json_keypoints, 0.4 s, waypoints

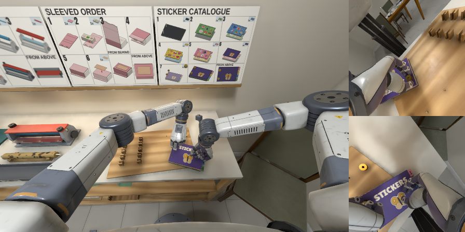R 405 -118 50, -7 56 -83, 11 -82 -56, 13, tips 15 33 124, 24 61 126, 6 61 126, -10 40 66, -21 39 59. L 474 -24 46, -4 1 -100, 96 -27 -4, 18, tips 16 -30 124, 24 -62 125, 6 -65 125, -10 -43 56, -22 -42 51. Base. Head -3 45. Camera 129 -3 622, 70 -3 -71, -4 -100 0
{"right": {"points": [413.7, -185.5, 149.1, 403.3, -104.8, 59.3, 406.8, -131.6, 40.8], "thumb": [15.2, 32.8, 124.2], "index": [23.7, 60.5, 125.5], "middle": [6.3, 60.6, 125.6], "ring": [-9.7, 40.1, 65.9], "little": [-21.4, 38.9, 59.4]}, "left": {"points": [478.4, -24.9, 166.2, 492.0, -28.9, 45.5, 455.6, -18.5, 47.0], "thumb": [16.5, -30.4, 124.2], "index": [24.1, -61.8, 124.7], "middle": [5.6, -64.6, 125.1], "ring": [-9.7, -43.4, 55.8], "little": [-21.9, -42.0, 50.9]}, "base": [0.0, 0.0, 0.000], "head": [-0.044, 0.794]}

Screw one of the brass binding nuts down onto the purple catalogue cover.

{"right": {"points": [413.7, -186.4, 142.7, 402.5, -102.0, 55.8, 406.8, -134.4, 32.9], "thumb": [15.2, 33.0, 124.2], "index": [23.9, 65.2, 127.0], "middle": [6.4, 70.3, 127.9], "ring": [-9.8, 40.1, 66.1], "little": [-21.2, 38.9, 59.5]}, "left": {"points": [479.2, -23.3, 168.9, 497.1, -19.1, 48.1, 451.8, -27.8, 50.0], "thumb": [15.5, -25.4, 124.3], "index": [24.1, -67.8, 125.2], "middle": [5.6, -67.4, 125.0], "ring": [-9.6, -40.7, 63.5], "little": [-21.4, -39.4, 57.0]}, "base": [0.1, 0.1, 0.000]}
